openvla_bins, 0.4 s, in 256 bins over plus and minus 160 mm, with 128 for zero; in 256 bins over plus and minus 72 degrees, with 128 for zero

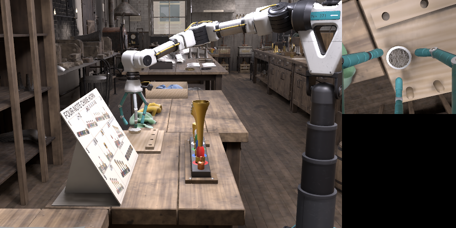R -167 43 1728, 1 98 22, -75 15 -65, 69, tips 0 -41 200, 36 21 200, -35 20 200. Base. Camera 471, -1 -98 -22

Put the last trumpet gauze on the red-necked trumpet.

128 128 128 128 128 128 101 128 128 128 128 128 128 128 128 128 128 128 128
